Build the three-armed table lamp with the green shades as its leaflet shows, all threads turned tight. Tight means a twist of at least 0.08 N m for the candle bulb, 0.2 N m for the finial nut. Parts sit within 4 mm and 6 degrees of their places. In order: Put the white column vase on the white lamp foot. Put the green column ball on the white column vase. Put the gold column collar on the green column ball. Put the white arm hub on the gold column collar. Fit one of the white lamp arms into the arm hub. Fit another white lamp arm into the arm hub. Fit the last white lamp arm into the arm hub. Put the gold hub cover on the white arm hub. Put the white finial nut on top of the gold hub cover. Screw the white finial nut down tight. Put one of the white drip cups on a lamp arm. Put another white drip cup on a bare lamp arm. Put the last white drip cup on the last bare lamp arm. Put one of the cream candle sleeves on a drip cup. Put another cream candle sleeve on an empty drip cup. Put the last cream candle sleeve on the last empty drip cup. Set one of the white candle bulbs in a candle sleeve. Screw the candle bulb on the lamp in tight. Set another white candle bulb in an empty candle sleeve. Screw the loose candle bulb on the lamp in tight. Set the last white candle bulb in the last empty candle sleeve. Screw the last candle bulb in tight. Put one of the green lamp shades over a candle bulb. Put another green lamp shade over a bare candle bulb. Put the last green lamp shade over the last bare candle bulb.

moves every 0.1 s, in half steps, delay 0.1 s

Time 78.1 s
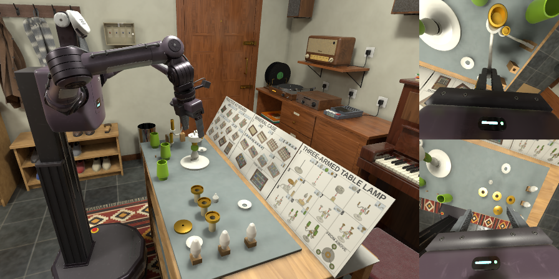C524 R481586460516598514565500424080e401525422 L463634605503600502441500581009e398537634

L504488478500536500500
L504488478499536502500
L506488477499538502500
L506490477500538500500
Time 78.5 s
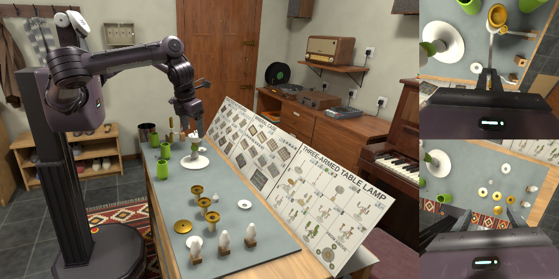C524 R481586460516598514565500424080e401525422 L464631599503600501466500594009e400536631

L504490478500536500500
L504490478499536502500
L506490479499536502500
L504490478500536500500
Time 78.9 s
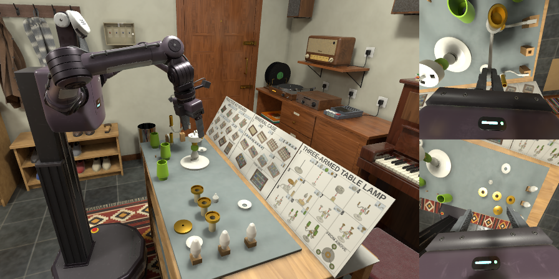C524 R481586460516598514565500424080e401525422 L466629594502600500495500600009e402534627

L504490478500536500500
L504488478500536500500
L504488478500536500500
L506490477500536500500
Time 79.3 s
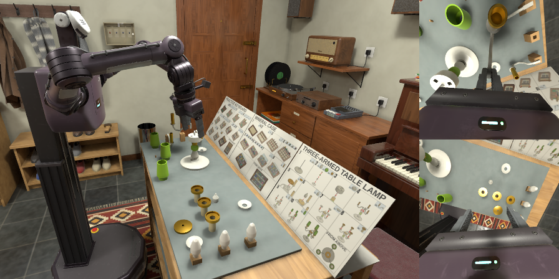C524 R481586460516598514565500424080e401525422 L468626589502600500523500597009e404531623

L504492478499536502500e513500477
L504490478499538502500e513500477
L504490478502538501500
L504490478502536501500
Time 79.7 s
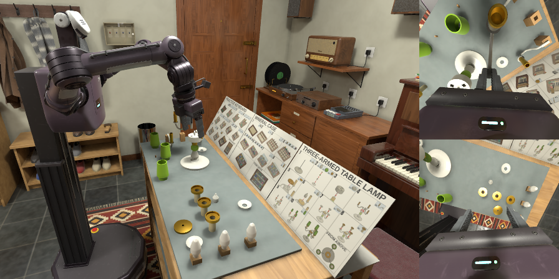C524 R481586460516598514565500424080e401525422 L470624584501600499550500587009e406530618

L504492478500536500500
L504490478500536500500
L504490478500536500500
L504492478500536500500
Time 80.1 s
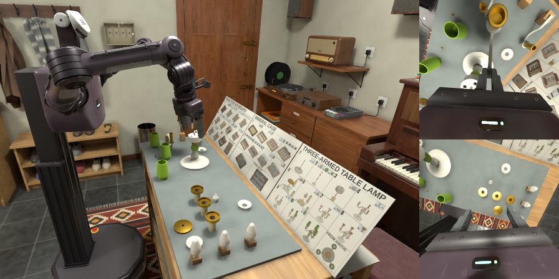C524 R481586459516598514565500424080e401525422 L471622578501600500572500569009e407528613

L504492478500536500500e511502473
L504492478502536501500e512506474
L504494478502536501500e511500470
L504494478500536500500
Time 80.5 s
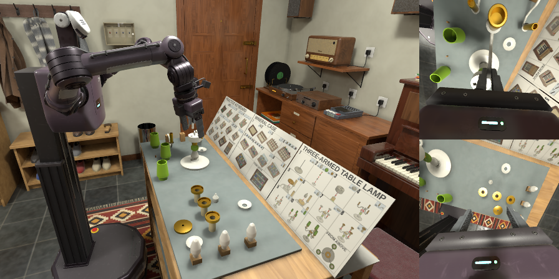C524 R481586460516598514565500424080e401525422 L473620573500600500588500547009e409528608

L504494478500536500500
L504494478500534500500
L506500477500524500500
L506506477500512500500
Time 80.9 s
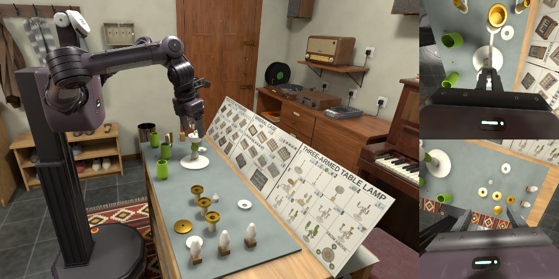C524 R481586459516598514565500424080e401525422 L475618568500600500598500522009e410527602

L503516487501506498500
L500522497
L496516502
hold
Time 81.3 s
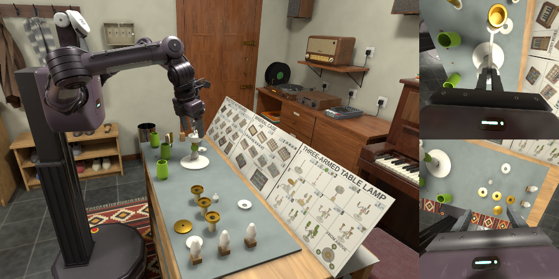C524 R481586459516598514565500424080e401525422 L476622565500600500598500518009e411528600

hold
hold
hold
L496504502500500503500
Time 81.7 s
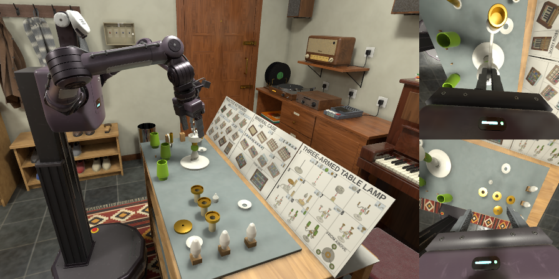C524 R481586459516598514565500424080e401525422 L476622565501600500598499518009e411528600

L496508505
L496512505
L498512503
L496510502
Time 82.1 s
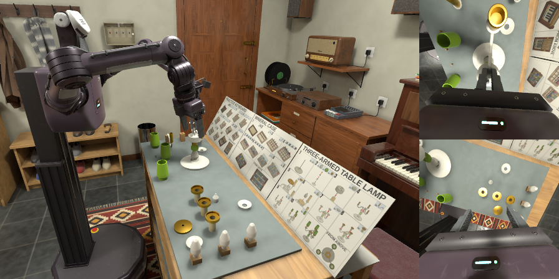C524 R481586459516598514565500424080e401525422 L476624565499600500598501518009e412530600

L496510502
L496512502
L496512502
L496512502e506516499
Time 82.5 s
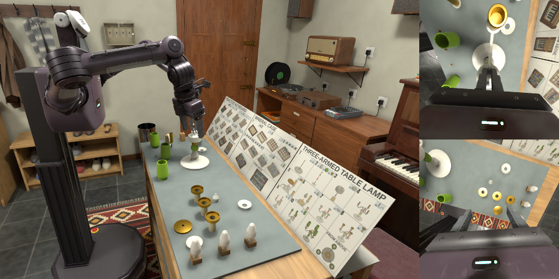C524 R481586459516598514565500424080e401525422 L476626565499600500598501518009e413531600

L496512502e507520501
L498512503
L498512503
L496512502500500500513
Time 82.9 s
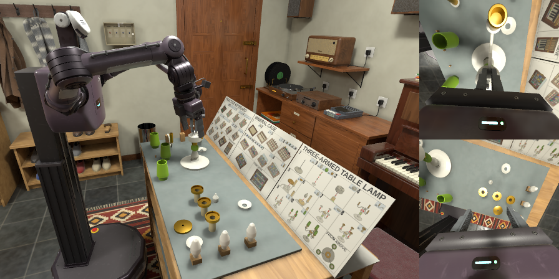C524 R481586460516598514565500424080e401525422 L476629565499600500598501518009e414534601

L496508502
hold
hold
hold
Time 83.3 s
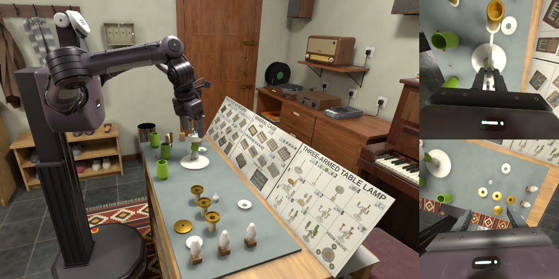C524 R481586459516598514565500424080e401525422 L476630565499600500598501518022e414534601

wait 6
L498502503
hold
hold
L496478502
L496456502500498500508
L494444508500494500500
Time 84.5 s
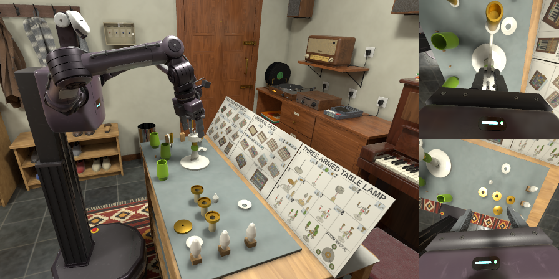C524 R482586460516598514565500424080e401525422 L476626565499600500598501518022e413532601

L489444511498490499500
L485460516498480499500
L482478519499468502500
L482488524499464502500
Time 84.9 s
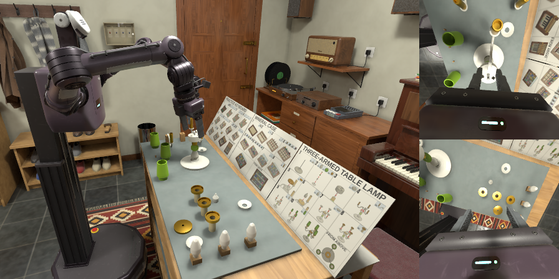C524 R481586459516598514565500424080e401525422 L474616568500600499595501530030e410528606

L482492524500464500500
L480496522500464500500
L478496521500464500500
L477498523500464500500
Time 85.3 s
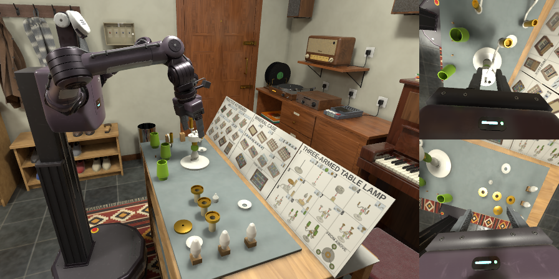C524 R481586460516598514565500424080e401525422 L470614572500600499583501555030e407528613

L479498524498464499500
L479500524500464500500e487498523
L479502524500464500500e486488515
L479504524500464500500e486492517
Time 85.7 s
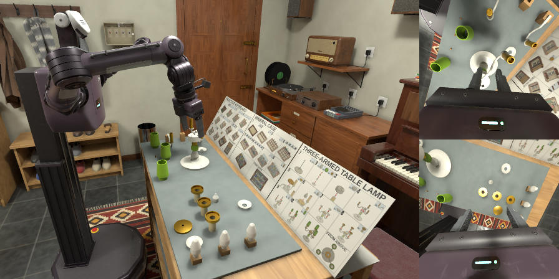C524 R481586460516598514565500424080e401525422 L466613577500600499565501576030e404527619

L479504524500464500500e488502521
L480504522498464499500e489506524
L480504525498464499500
L480506525500464500500
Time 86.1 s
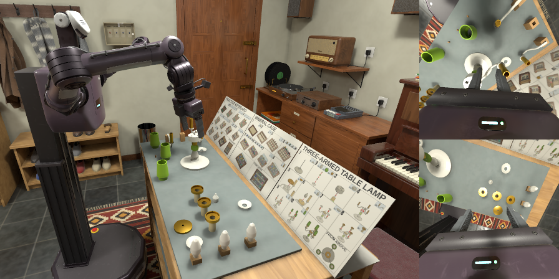C524 R481586459516598514565500424080e401525422 L462614582501600498541501591030e400528625

L479506524500464500500
L480506522500464500500e485492513
L480508522500464500500e484488511
L480508522500464500500e486498515
